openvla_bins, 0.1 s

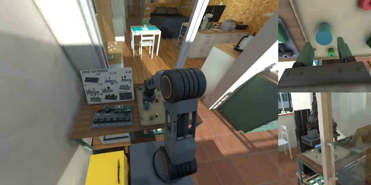R 69 77 745, 0 68 73, 98 -15 14, 57. Base. Head -7 47. Camera 693, 0 -68 -73

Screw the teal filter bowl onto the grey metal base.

127 130 131 128 128 128 155 128 128 128 128 128
